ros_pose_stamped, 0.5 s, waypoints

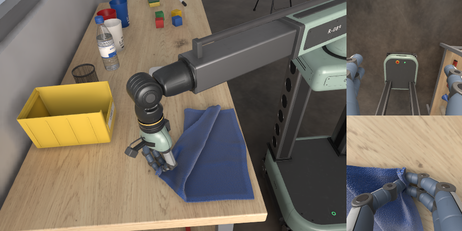R 356 -768 915, 4 4 -100, -70 -71 -6, 0, tips 0 -7 142, 12 9 145, -12 8 144. L 586 -24 1100, 0 0 -100, 0 -100 0, 126, tips 0 75 145, 12 -74 147, -12 -74 147. Camera 790 -702 1486, -74 -4 -67, 3 100 -9
right_pose: {position: {x: 0.3560, y: -0.7679, z: 0.9148}, orientation: {x: -0.925, y: 0.380, z: -0.013, w: 0.026}}
right_gripper: {position: 0.0000}
right_thumb: {thumb_x: 0.0000, thumb_y: -0.0067, thumb_z: 0.1417}
right_index: {index_x: 0.0115, index_y: 0.0091, index_z: 0.1446}
right_middle: {middle_x: -0.0115, middle_y: 0.0076, middle_z: 0.1443}
left_pose: {position: {x: 0.5858, y: -0.0238, z: 1.1001}, orientation: {x: -1.000, y: 0.000, z: -0.001, w: 0.001}}
left_gripper: {position: 0.1261}
left_thumb: {thumb_x: 0.0000, thumb_y: 0.0752, thumb_z: 0.1454}
left_index: {index_x: 0.0115, index_y: -0.0741, index_z: 0.1465}
left_middle: {middle_x: -0.0115, middle_y: -0.0741, middle_z: 0.1465}

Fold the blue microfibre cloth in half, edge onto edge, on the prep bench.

right_pose: {position: {x: 0.3624, y: -0.7490, z: 0.9410}, orientation: {x: -0.940, y: 0.340, z: -0.016, w: 0.009}}
right_thumb: {thumb_x: 0.0000, thumb_y: 0.0134, thumb_z: 0.1296}
right_index: {index_x: 0.0115, index_y: -0.0110, index_z: 0.1356}
right_middle: {middle_x: -0.0115, middle_y: -0.0098, middle_z: 0.1360}
left_pose: {position: {x: 0.5860, y: -0.0240, z: 1.1000}, orientation: {x: -1.000, y: 0.000, z: -0.001, w: 0.000}}
